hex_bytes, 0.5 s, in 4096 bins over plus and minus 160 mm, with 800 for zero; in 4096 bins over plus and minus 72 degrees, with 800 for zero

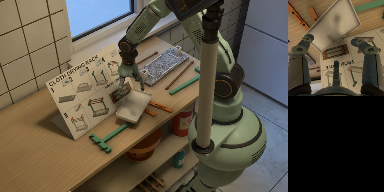R -77 1135 1317, -6 100 0, -100 -6 -1, 101, tips 0 -72 150, 43 27 149, -45 27 149. Base. Camera 1289, 0 67 74, 100 0 0

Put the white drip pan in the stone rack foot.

47A5FF7E47FD7F68EB1788007B97CF91188A7DA6F78927D6800800800
